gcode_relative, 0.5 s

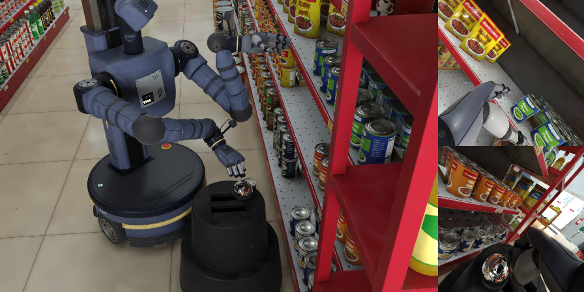R 537 34 474, 34 3 -94, 92 -20 33, 0, tips 21 44 81, 17 48 125, 6 44 75, -10 40 67, -22 39 60. L 497 292 885, 100 4 -9, 4 -100 -1, 96, tips 15 9 124, 21 -102 125, 4 -103 126, -12 -104 121, -28 -102 104. Camera 1346 -924 1466, -57 60 -56, 74 67 -4

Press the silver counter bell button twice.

T1 G91 G1 X-0.5 Y0.0 Z-12.6
T1 M100 (index) 0.4 -1.3 -0.1
